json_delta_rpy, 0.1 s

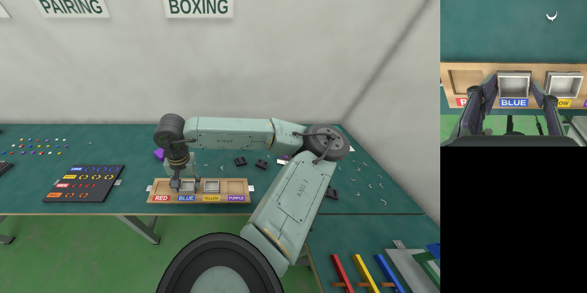R 516 119 33, 0 0 -100, 0 -100 0, 64. Base. Head 0 45. Camera 237 0 506, 71 0 -71, 0 -100 0

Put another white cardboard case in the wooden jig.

{"arm": {"grip": 0.60}}
